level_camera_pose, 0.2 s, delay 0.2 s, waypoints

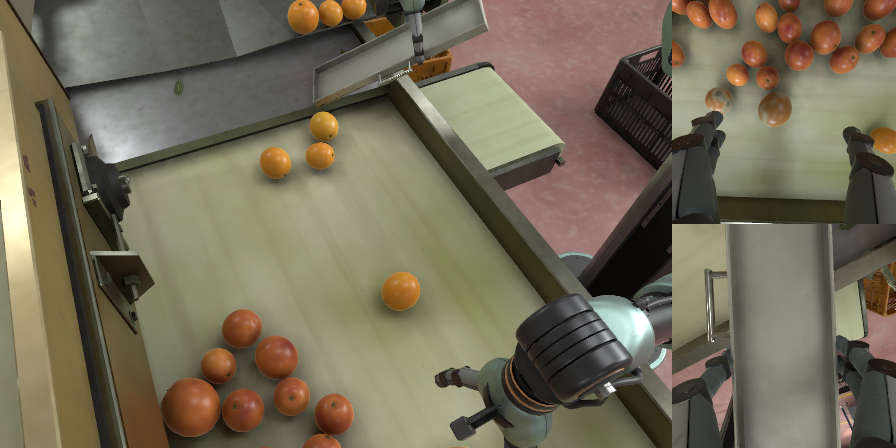R 169 678 961, 22 97 7, -1 -7 100, 103, tips 0 -61 146, 12 60 147, -12 60 147. L 169 664 161, -14 99 -7, -42 0 91, 126, tips 0 75 145, 12 -74 147, -12 -74 147. Camera 874, 0 82 58, 100 0 0
R542670490522597507499493600103t500500500i500500500m500500500 L542666290486599493458500591126t500500500i500500500m500500500

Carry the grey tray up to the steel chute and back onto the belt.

R541669490519598507499493600089t500538499i500463499m500474500
